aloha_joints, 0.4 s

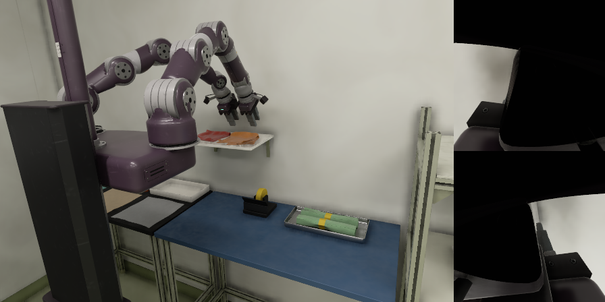R joints -9 50 6 73 -13 20 -71, 683 -113 1242, 54 0 -84, 84 0 54, 30. L joints -22 59 -2 65 -23 30 -50, 681 -9 1240, 53 0 -85, -85 -1 -53, 30. Torso joints 986. Base. Camera -502 -695 1480, 82 51 -27, 51 -86 -6
[-0.375, 1.037, -0.035, 1.131, -0.405, 0.516, -0.878, 0.32, -0.149, 0.865, 0.105, 1.268, -0.222, 0.347, -1.232, 0.32, 0.986, 0.000, 0.000, 0.000]

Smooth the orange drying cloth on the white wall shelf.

[-0.389, 0.917, -0.031, 1.230, -0.369, 0.561, -0.902, 0.32, -0.154, 0.745, 0.105, 1.363, -0.189, 0.406, -1.260, 0.32, 0.986, 0.000, 0.000, 0.000]
